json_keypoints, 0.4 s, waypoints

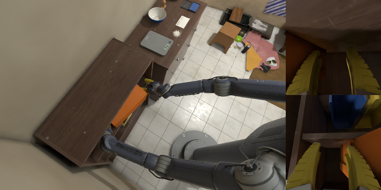R 742 184 697, 76 30 -58, -31 95 8, 75. L 670 597 696, 80 -3 -60, -5 99 -12, 75. Camera 300 492 1812, 31 -22 -93, -57 -82 1
{"right": {"points": [650.7, 148.4, 766.2, 756.4, 138.9, 692.8, 727.4, 229.0, 700.7]}, "left": {"points": [574.3, 600.2, 768.6, 667.5, 643.9, 690.9, 672.6, 549.9, 701.9]}}

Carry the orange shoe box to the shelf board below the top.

{"right": {"points": [637.0, 131.3, 765.9, 742.9, 121.3, 692.5, 713.1, 212.7, 700.3]}, "left": {"points": [553.3, 611.7, 769.0, 646.6, 655.2, 690.8, 651.4, 560.0, 702.5]}}
